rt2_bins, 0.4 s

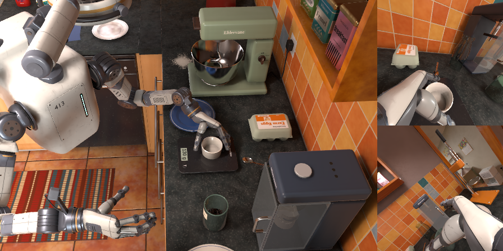R 512 -94 279, 15 98 -11, 98 -13 12, 96, tips 15 -12 123, 21 106 124, 4 106 125, -13 107 122, -28 104 102. L 437 322 54, 54 -55 -64, -71 -70 1, 96, tips 15 12 123, 21 -105 124, 4 -106 125, -13 -107 122, -28 -104 103. Camera 921 -368 1112, -44 50 -75, 75 66 1

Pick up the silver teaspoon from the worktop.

0 128 128 128 128 128 128 0 128 128 128 128 128 128 128 128 128 128 128 128 128 128 128 127 128 133 128 128 128 0 128 128 128 128 128 128 128 128 128 128 128 128 128 128 128
